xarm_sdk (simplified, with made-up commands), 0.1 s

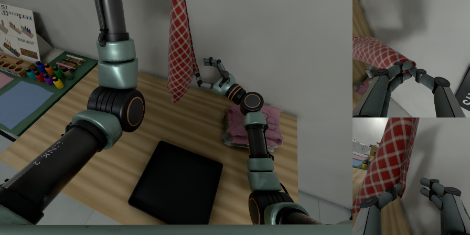R 669 -104 1033, 77 64 5, 57 -71 42, 37, tips 0 -27 145, 12 26 147, -12 27 147. L 666 5 1304, 65 -49 -58, 46 -36 81, 0, tips 0 4 142, 12 -5 144, -12 -5 144. Base. Head 0 54. Camera 127 -1 1457, 58 0 -81, 0 -100 0
right.set_servo_cartesian([669.5, -103.7, 1032.9, 83.1, -64.9, 136.3])
right.set_gripper_position(247)
right.move_thumb(0.0, -27.2, 145.2)
right.move_index(11.5, 26.4, 146.7)
right.move_middle(-11.5, 26.6, 146.8)
left.set_servo_cartesian([665.9, 4.6, 1303.8, 125.8, -0.4, 52.8])
left.set_gripper_position(0)
left.move_thumb(0.0, 4.4, 142.3)
left.move_index(11.5, -5.5, 144.1)
left.move_middle(-11.5, -4.5, 144.4)
base.move(0.0, 0.0, 0.0)
head.move(-0.1, 54.3)

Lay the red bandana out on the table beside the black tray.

right.set_servo_cartesian([673.5, -105.1, 1033.7, 83.1, -64.9, 136.2])
right.move_thumb(0.0, -27.6, 145.3)
right.move_index(11.5, 25.7, 146.3)
right.move_middle(-11.5, 25.8, 146.6)
left.set_servo_cartesian([665.8, 4.7, 1304.0, 125.8, -0.3, 52.8])
left.move_thumb(0.0, -14.4, 130.5)
left.move_index(11.5, 9.5, 136.4)
left.move_middle(-11.5, 10.2, 136.5)
base.move(-0.2, 0.1, 0.0)
